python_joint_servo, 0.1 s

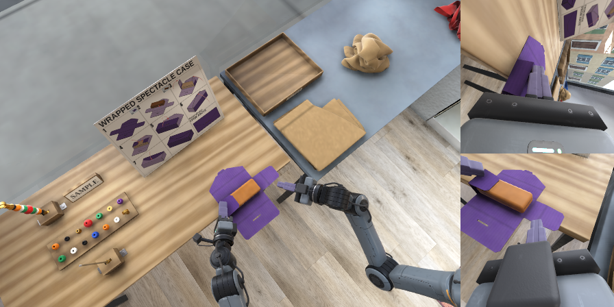R joints 13 -9 24 111 -46 -64 2, 613 -264 874, 83 16 -53, 28 -95 15, 0. L joints 73 10 -84 50 -21 8 -34, 754 -77 872, 52 -73 -45, 7 -49 87, 0. Torso joints 311. Base. Camera 657 20 1872, 18 -27 -95, -83 -55 0
right.servo_j([0.233, -0.162, 0.414, 1.944, -0.809, -1.114, 0.043])
right.gripper.move(0.000)
left.servo_j([1.270, 0.182, -1.471, 0.866, -0.370, 0.148, -0.592])
left.gripper.move(0.000)
torso.move(0.311)
base.move(0.000, 0.000, 0.000)

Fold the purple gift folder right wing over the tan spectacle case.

right.servo_j([0.065, -0.117, 0.271, 2.009, -0.410, -0.949, -0.085])
left.servo_j([1.268, 0.181, -1.474, 0.866, -0.372, 0.141, -0.592])
